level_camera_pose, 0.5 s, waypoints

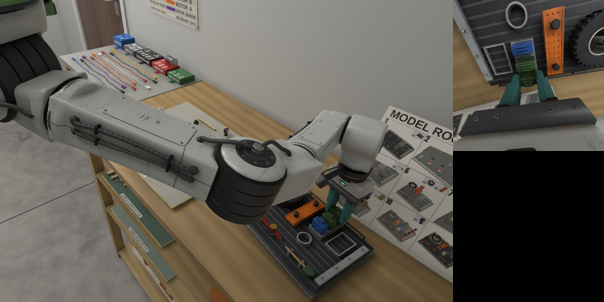R 294 583 536, -1 100 0, -55 0 84, 34. Base. Camera 649, 2 60 80, 100 -3 0
R574646384499600500445500584034 B500500500

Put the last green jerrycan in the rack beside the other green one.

R574647384499600500445500584049
